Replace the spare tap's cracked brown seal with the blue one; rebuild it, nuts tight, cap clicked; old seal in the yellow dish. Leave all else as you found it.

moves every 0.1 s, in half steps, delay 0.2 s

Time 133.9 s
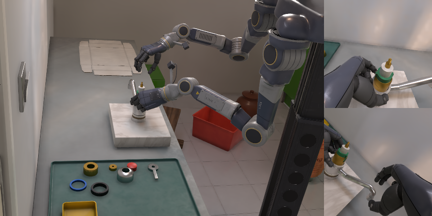C528 R500676660471594482420466450046t515517624i524577625m507577625r490540566l479539560e607655702 L499693616468569565589500545034t515488625i515421626m506457574r490460566l479461559e605677554

Lt500493499i501509499m500500497
Lt500492500m500500497r500500497l501499497
Lm500500497r500500497
Lm500500497r500500497l500500498
Lm500500497r500500497l500500498
L502500499
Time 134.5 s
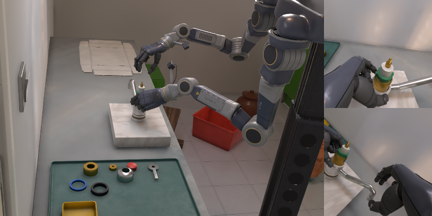C528 R500676660471594482420466450046t515517624i524577625m507577625r490540566l479539560e607655702 L499693616468569564589500545033t515488624i515423625m506457569r490460562l479460555e605677555

Lm500499497r500499498l500499498
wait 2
L502486499r499499499
L502466499
L502442499
L502422499
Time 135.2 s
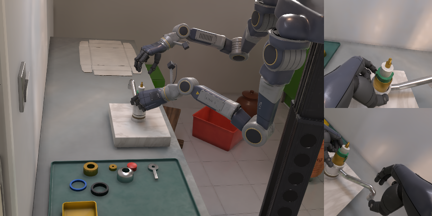C528 R500676660471594482420466450046t515517624i524577625m507577625r490540566l479539560e607655702 L499691616468569564589500545034t515488624i515423625m506456565r490458558l479459552e604677555

L502410499
L501410497
L500422489500498500500e481488544
L496440476
L492464449500494500500
